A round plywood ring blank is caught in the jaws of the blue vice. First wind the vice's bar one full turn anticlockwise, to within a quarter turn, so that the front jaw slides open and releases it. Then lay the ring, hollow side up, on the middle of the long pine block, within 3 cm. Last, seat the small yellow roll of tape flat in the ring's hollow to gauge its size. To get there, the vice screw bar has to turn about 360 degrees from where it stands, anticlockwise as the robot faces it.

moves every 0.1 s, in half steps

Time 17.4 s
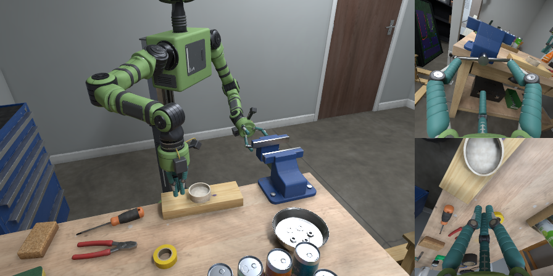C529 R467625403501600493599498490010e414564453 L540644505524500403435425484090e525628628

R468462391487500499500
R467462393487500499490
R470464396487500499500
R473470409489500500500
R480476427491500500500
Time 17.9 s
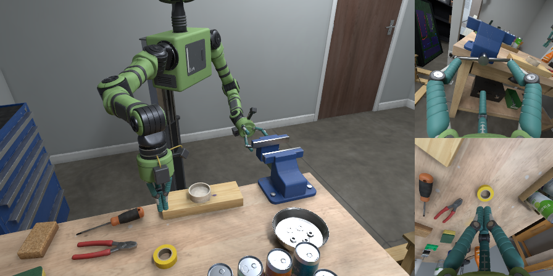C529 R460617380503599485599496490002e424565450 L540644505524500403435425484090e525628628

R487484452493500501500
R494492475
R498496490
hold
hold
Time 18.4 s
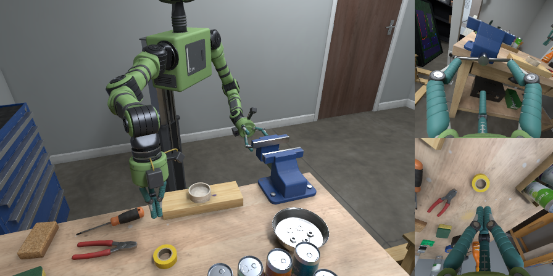C529 R458615374502598482599496490002e430565449 L540644505524500403435425484090e525628628

hold
R500504500 L500504500
R500516500e498508499 L500516500e498514499
R500532500e498526499 L500532500e498532499
R500550500e498544499 L500550500e500546500
R500562500e500554500 L500562500e506550496
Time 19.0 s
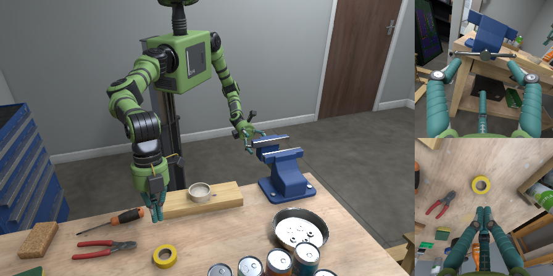C529 R459619374502598482599496490002e430568449 L540649505524500403435425484090e525632628

R500560500e500554500 L502560501e505550498
R500556500e500552500 L500556500e503550499
R500550500e500550500 L500552500e500550500
R500548500e500550500 L500550500e500550500
R500548500e500550500 L500548500e500550500
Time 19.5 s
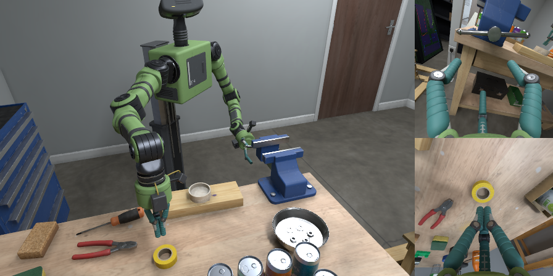C529 R458632374502598482599496490002e430580449 L540662505524500403435425484090e525644628

R500546500e500548500 L500546500e497550501
R500540500e500546500 L500540500e494550504
R500524500e500534500 L500526500e492540503
hold
hold
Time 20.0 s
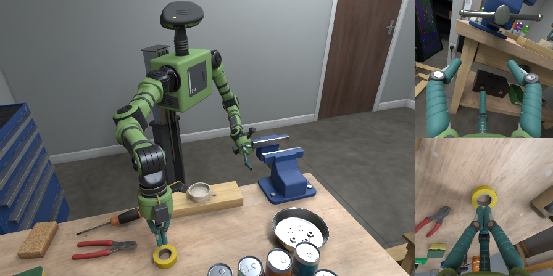C529 R459640374502598482599496490002e430589449 L540669505523500403435425484090e524653628

hold
hold
R503524499502500501500
R504546495504500502500
R503554493
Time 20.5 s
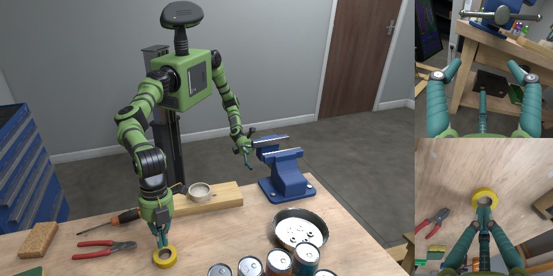C529 R459643374502599483599496490002e432590448 L540669505524500403435425484090e524653628

R503548493
R501538494 L500500500
R500532496
R499520497
R501510498500500500514
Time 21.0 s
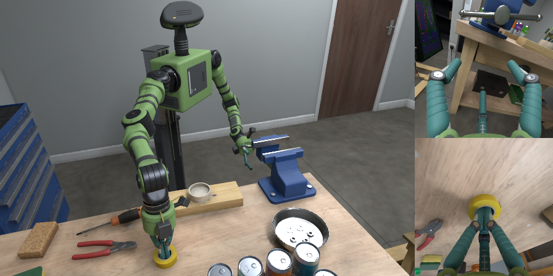C529 R459651373502599484599497490002e436593448 L540669505524500403435425484090e524653628

hold
hold
hold
hold
hold
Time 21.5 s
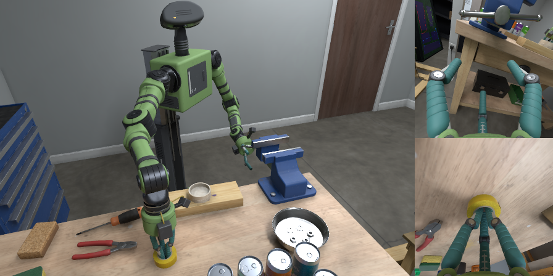C529 R459651373502599484599497490013e437593448 L540669505524500403435425484090e524653628

R500480500
R499456502
R502430505
R506418516
R518424539
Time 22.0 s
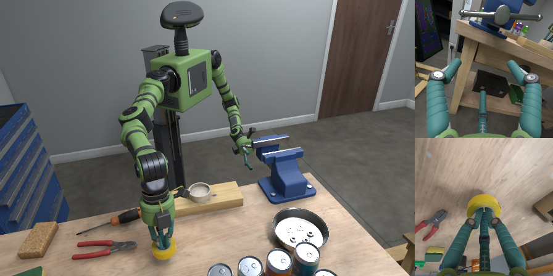C529 R460641374501599484599497490013e434589448 L540669505524500403435425484090e524653628

R530438564
R539460588
R545476604
R549488610
R552492612
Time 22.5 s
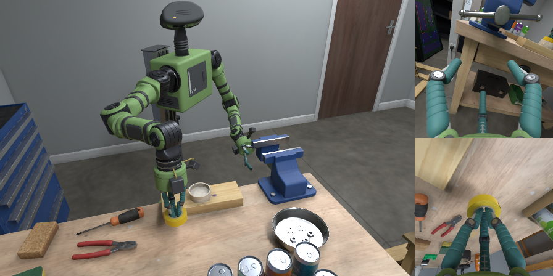C529 R468632392501598483599497490013e419587451 L540669505524500403435425484090e524653628

R552492612
R552492612
R550492606
R548496598
R537508578
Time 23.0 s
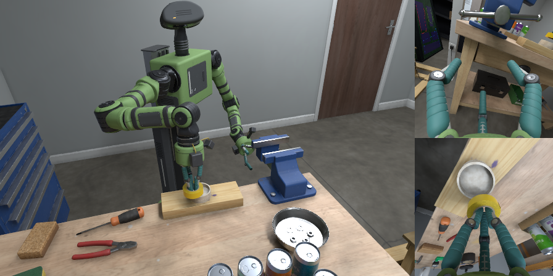C529 R479630416501598483599497490013e415586452 L540669505524500403435425484090e524653628

R526518554
R514516528
hold
hold
hold
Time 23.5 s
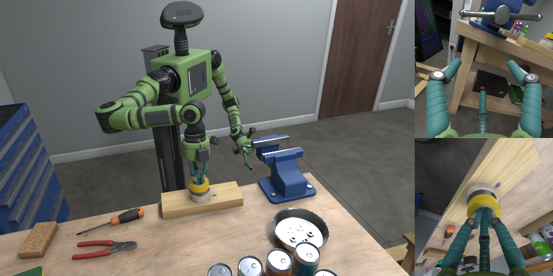C529 R482632423501599484599497490013e415586452 L540669505524500403435425484090e524653628

hold
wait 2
R500510500
R500518500
R499522502
R499520502
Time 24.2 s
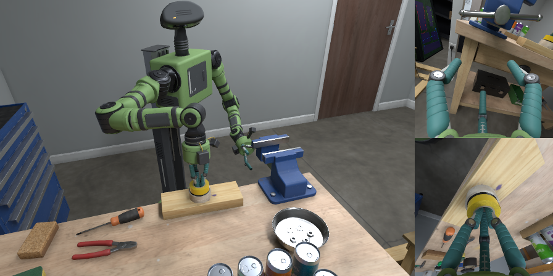C529 R482635423501599484599497490013e415587452 L540669505524500403435425484090e524653628

R500518500
R500518500
R500518500
R500518500
hold
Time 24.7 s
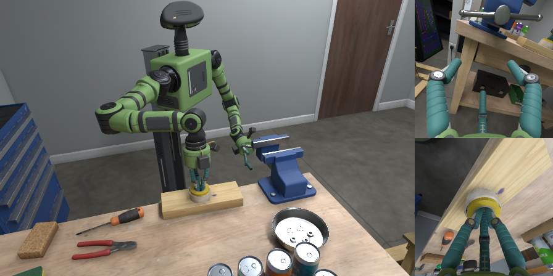C529 R482639423502599484599497490013e415587452 L540669505524500403435425484090e524653628

hold
hold
R500502500500500500492
R500502500500500500492
R500502500500500500493
R500500500500500500495
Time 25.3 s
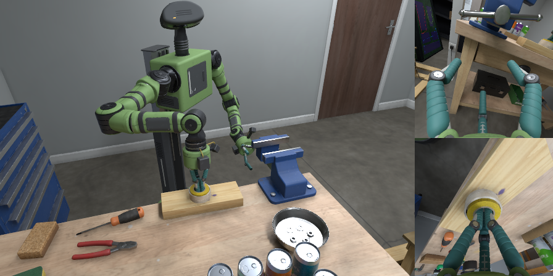C529 R482640423502599484599497490005e415587452 L540669505524500403435425484090e524653628

hold
hold
R500498500
R500492500
R499482502
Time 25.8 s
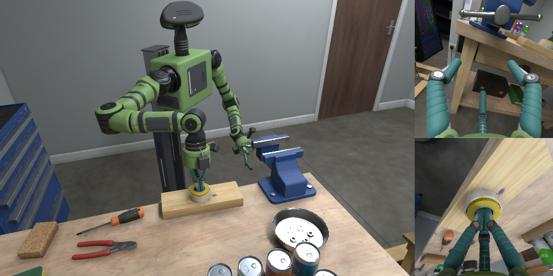C529 R482639423502599484599497490002e415587452 L540669505524500403435425484090e524653628

R499468506
R499454508
R500436511
R499422513
R500414513
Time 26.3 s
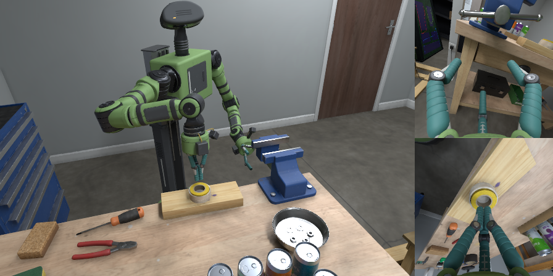C529 R482626425502599484599496490002e415586452 L540669505524500403435425484090e524653628

R498414514500500500540
R499424513500500500540
R500438511500500500540
R499454506500500500540
R500470504502500501540
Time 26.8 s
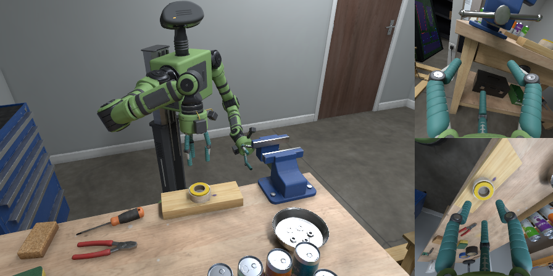C529 R482611427502599483599496490056e418584451 L540669505524500403435425484090e524653628

R499484502502500501537
hold
R500498500
hold
hold
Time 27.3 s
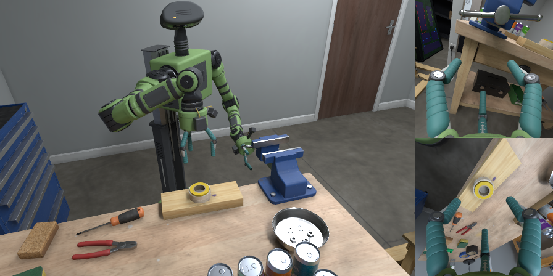C529 R482610428502599484599497490090e419584451 L540669505524500403435425484090e524653628

hold
hold
hold
hold
hold
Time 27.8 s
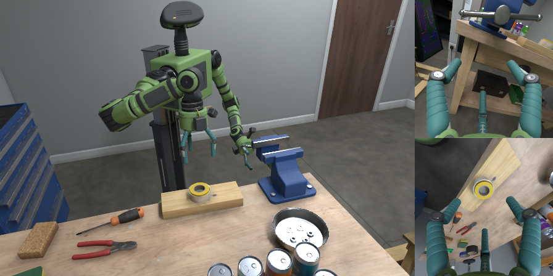C529 R482610428502599484599497490090e419584451 L540669505524500403435425484090e524653628

done
